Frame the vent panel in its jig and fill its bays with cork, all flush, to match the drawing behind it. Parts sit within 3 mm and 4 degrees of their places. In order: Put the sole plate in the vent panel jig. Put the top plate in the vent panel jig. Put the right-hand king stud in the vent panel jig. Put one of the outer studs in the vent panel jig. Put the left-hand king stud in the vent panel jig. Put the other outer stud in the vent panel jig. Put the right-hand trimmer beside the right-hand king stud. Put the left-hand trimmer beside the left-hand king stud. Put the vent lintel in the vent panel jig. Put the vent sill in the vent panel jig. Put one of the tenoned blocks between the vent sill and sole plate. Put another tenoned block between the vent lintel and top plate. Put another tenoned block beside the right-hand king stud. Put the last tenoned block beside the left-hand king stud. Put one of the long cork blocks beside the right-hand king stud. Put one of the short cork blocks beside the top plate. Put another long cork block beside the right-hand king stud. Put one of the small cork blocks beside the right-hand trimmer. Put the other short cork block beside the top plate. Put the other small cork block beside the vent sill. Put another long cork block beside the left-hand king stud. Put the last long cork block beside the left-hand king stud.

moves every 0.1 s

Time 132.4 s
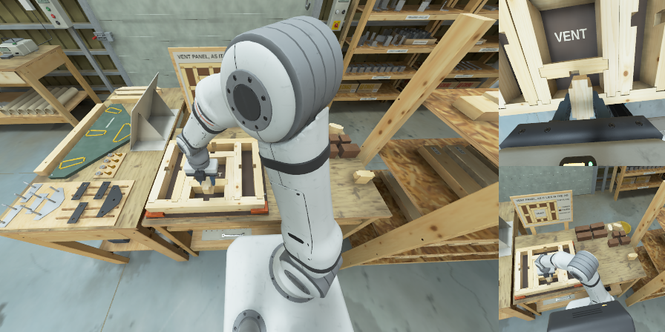C552 R454643340500600501600500502037e506521295 E498552

R485510498
R495507500500499500500
hold
hold
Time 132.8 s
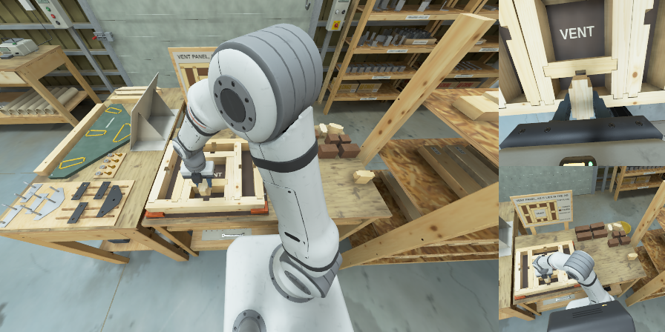C552 R452646340500600500600500504037e503522296 E498552

hold
hold
R500504499
R500508499
R500510499
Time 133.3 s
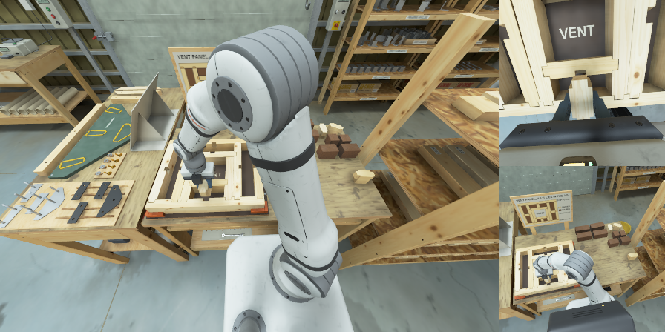C552 R452648340500600500600500504037e502523297 E498552

R500509500
R500508500
R500507500
hold
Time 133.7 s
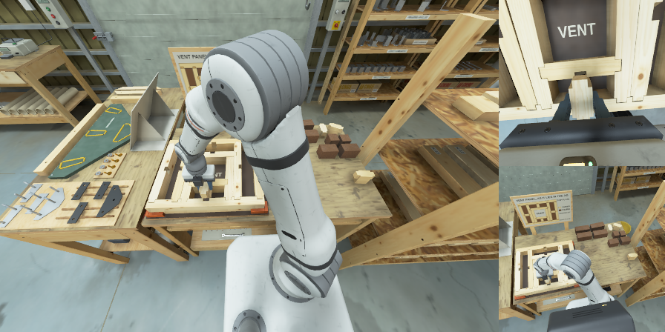C552 R452651340500600500600500504037e500524299 E498552

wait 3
R500500500
hold
hold
R501505500
R501511500
